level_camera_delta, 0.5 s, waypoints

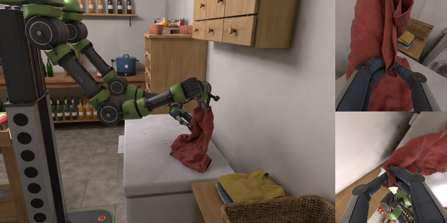R 194 357 1133, 25 77 58, -54 61 -57, 0, tips 0 -8 145, 12 4 147, -12 4 146. L 129 477 1170, 59 37 -72, -75 -10 -66, 0, tips 0 5 146, 12 -7 147, -12 -6 148. Base. Camera 1484, 0 32 95, 100 -1 0

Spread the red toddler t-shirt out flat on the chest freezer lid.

R493496499499501500500t500528482i500476486m500478488 L492497509498493506501t500470480i500523487m500525486 B500500500
